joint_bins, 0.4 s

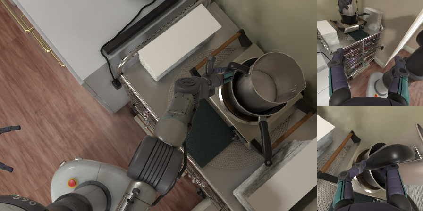R joints 103 14 -1 58 68 27 -5, 529 -379 934, 63 -57 -53, -22 -78 58, 6, tips 0 -11 95, 8 8 97, -8 5 96. L joints 129 74 14 140 10 -20 -40, 209 95 984, 11 -93 -34, -99 -13 2, 83, tips 0 50 96, 8 -49 97, -8 -49 97. Torso joints 359. Camera 267 -242 1741, 16 3 -99, 22 -98 1

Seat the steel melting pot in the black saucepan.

122 128 129 122 128 128 128 0 128 128 128 128 127 127 128 128 129 128 128 128 128 128 128 128 255 128 128 128 128 128 128 128 128 128 128
